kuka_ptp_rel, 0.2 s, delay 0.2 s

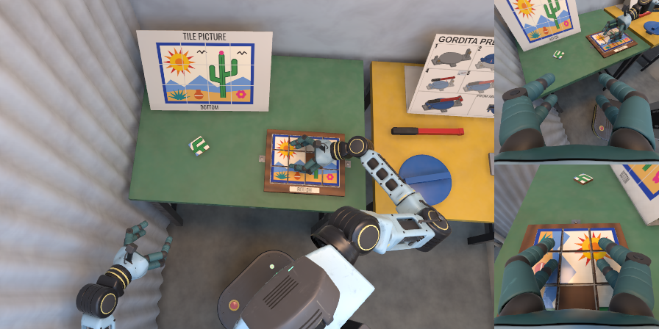R joints -52 38 35 110 108 -54 10, 339 -383 50, 62 55 -56, 66 -75 0, 61, tips 19 -38 131, 19 39 131, -19 40 131, -19 -39 131. L joints 20 58 -14 129 98 -66 59, 414 114 265, 21 -79 -57, -97 -26 0, 61, tips 19 39 131, 19 -38 131, -19 -39 131, -19 39 131. Torso joints 768. Base. Camera 155 33 1368, 20 -20 -96, -70 -72 0

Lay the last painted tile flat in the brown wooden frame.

R: PTP_REL {A1 5.97, A2 3.22, A3 -8.21, A4 4.82, A5 -19.91, A6 7.92, A7 24.56}
R: GRIP(66.2)
R: SET_thumb({thumb_x 0.0, thumb_y -3.0, thumb_z -0.2})
R: SET_index({index_x 0.0, index_y 2.7, index_z 0.0})
R: SET_middle({middle_x 0.0, middle_y 3.2, middle_z 0.0})
R: SET_ring({ring_x 0.0, ring_y -3.6, ring_z -0.1})
L: PTP_REL {A1 0.04, A2 -0.05, A3 -0.11, A4 -0.02, A5 -0.10, A6 0.01, A7 0.02}
L: GRIP(61.3)
